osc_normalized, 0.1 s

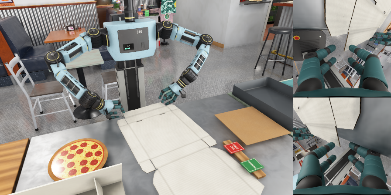R 380 -191 15, -26 68 -69, -11 -73 -68, 32, tips 19 -24 131, 19 24 131, -19 24 130, -19 -23 131. L 357 98 13, -11 -72 -68, 26 -68 68, 30, tips 19 23 131, 19 -23 130, -19 -23 130, -19 23 130. Base. Camera 1296 -305 622, -83 26 -50, 32 95 -5

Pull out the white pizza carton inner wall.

[-0.001, 0.039, -0.004, 0.000, 0.000, 0.000, 1.00, 0.000, 0.041, -0.019, 0.000, -0.055, -0.030, 0.000, -0.055, -0.030, 0.000, 0.053, -0.030, 0.009, -0.041, -0.004, 0.000, 0.000, 0.000, 0.54, 0.000, -0.019, -0.001, 0.000, 0.031, -0.009, 0.000, 0.031, -0.009, 0.000, -0.031, -0.009, 0.000, 0.000, 0.000]
